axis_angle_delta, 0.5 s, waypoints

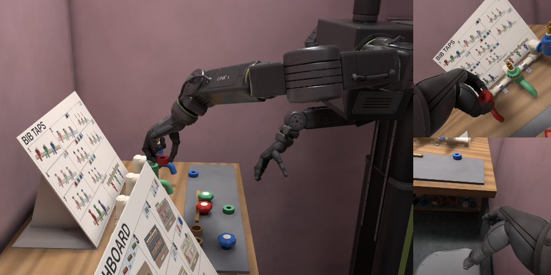R 207 -198 -24, -3 54 -84, 84 -44 -31, 81, tips 13 -10 103, 18 89 104, 3 90 105, -11 90 102, -24 88 86. L 569 134 180, -1 0 -100, -99 16 0, 24, tips 14 -20 104, 20 -57 105, 5 -57 105, -8 -36 47, -19 -36 42. Camera 573 1100 570, -11 -94 -33, -99 10 3

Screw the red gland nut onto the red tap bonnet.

right position: 0.0 0.0 0.0
left position: 4.3 3.6 1.2; rotation: 0.02 -0.04 1.00 8.8; gripper: 0.9; thumb: 0.1 -1.6 -0.5; index: -0.1 0.8 -0.2; middle: -0.1 0.9 -0.3; ring: 0.0 0.0 0.0; little: 0.0 0.0 0.0
